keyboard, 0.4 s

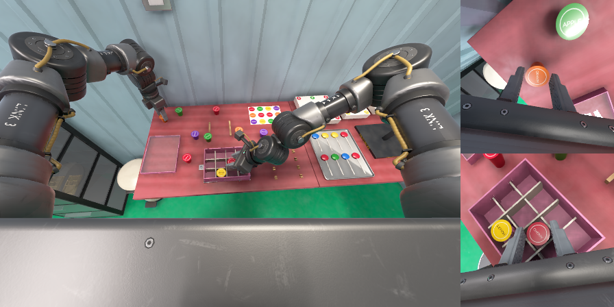R 7 551 289, -54 80 26, 44 0 90, 41. L -331 560 542, 0 100 0, 74 0 -67, 41. Base. Head 0 60. Camera 598, 0 86 50, 100 0 0

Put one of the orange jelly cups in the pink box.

R> f1 s1 z10 L> x6
